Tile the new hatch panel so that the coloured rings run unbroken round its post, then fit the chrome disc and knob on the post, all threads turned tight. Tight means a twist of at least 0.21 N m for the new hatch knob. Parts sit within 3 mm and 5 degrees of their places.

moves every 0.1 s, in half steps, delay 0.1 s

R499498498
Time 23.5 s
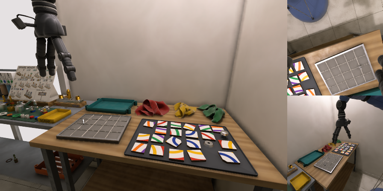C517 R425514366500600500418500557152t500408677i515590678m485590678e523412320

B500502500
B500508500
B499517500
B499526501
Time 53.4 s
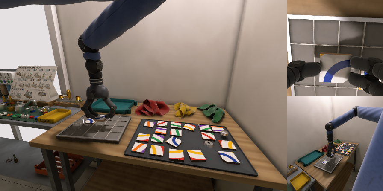C517 R436578408501600499401501514046t500465659i515534660m485533660e515450349

R402516509501498502500
R429514507
R453512504
R475508501
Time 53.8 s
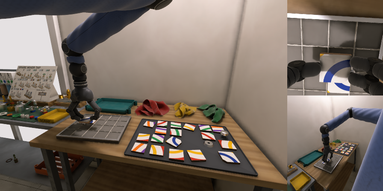C517 R420582409501600499401501513046t500465659i515534660m485533660e506453361

hold
hold
hold
R496498501500498500500
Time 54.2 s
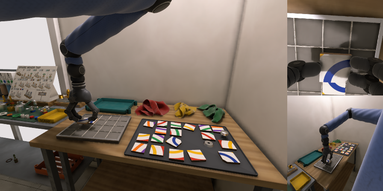C517 R419582409500600500401500513046t500465659i515534660m485533660e506454361

hold
hold
R498508499
R498520499
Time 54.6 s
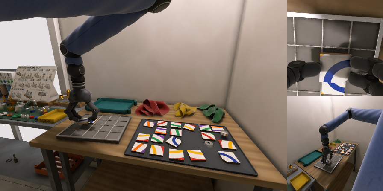C517 R419583409500600499401500513046t500465659i515534660m485533660e505455361

R498526499
R498524501
R496520499
R496514499
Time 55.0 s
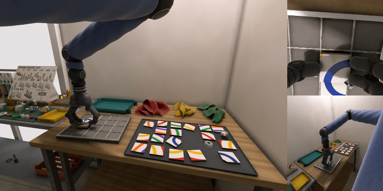C517 R419589409500600499401500513046t500465659i515534660m485533660e505459363

R498508499
R498506499
hold
hold
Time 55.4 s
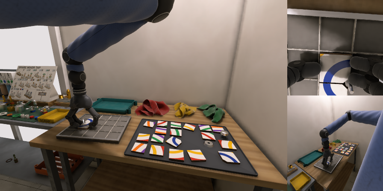C517 R419591409500600500401500513046t500465659i515534660m485533660e505461363

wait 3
R499498498
Re501496498
hold
hold
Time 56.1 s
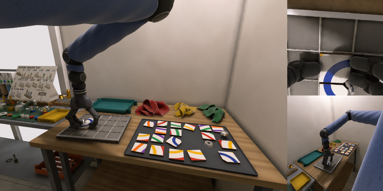C517 R419591409500600500401500513046t500465659i515534660m485533660e505460363

Rt500504499
Rt500501500i500499500m500499500
Rt500499501i500501500m500501500
R498496499t500499501i500502501m500502501
R498494499t500499501
R498492501t500499501i500502502m500502502
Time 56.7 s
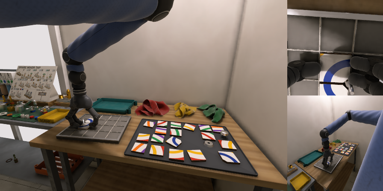C517 R419590409500600500401500513048t500464660i515534660m485534661e505459363

R498486501t500499501
R500470500
R505452496500498500500
R523450493500494500500
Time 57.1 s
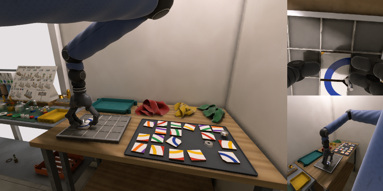C517 R419586409500600500401500512050t500463661i515536662m485536662e506456361

R546456486500488500500t500499500
R573468480500482500500e545472436
R597480475499478498500e558480422
R615488472499474498500e568488406
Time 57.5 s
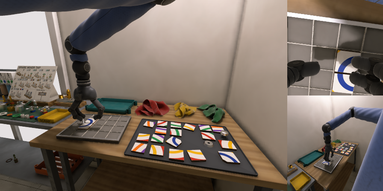C517 R432578406500600500400500502051t500463661i515536662m485536662e516449348

R624496467500470500500e567498398
R626498466500468500500e564498395
R628498466499470498500e558500395
R626496468499470498500e549500400
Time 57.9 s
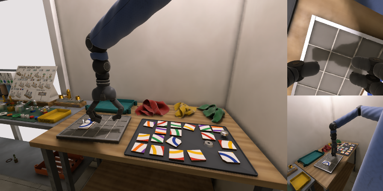C517 R459577399500600500402500480051t500462661i515536662m485536662e530448325

R626498468499470498500e545506401
R626496466499470498500e538504405
R625498464499470498500e531504409
R628498468499470498500e528506412
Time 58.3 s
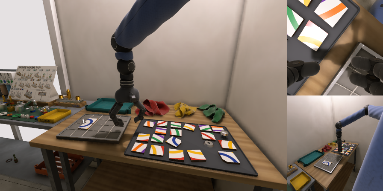C517 R487577392499600500409499458051t500462661i515536662m485536662e538449303

R628500468501470498500e523510418
R624512467499470498500e520516429
R620524468499470498500e517522440
R603536473501476498500e514526456
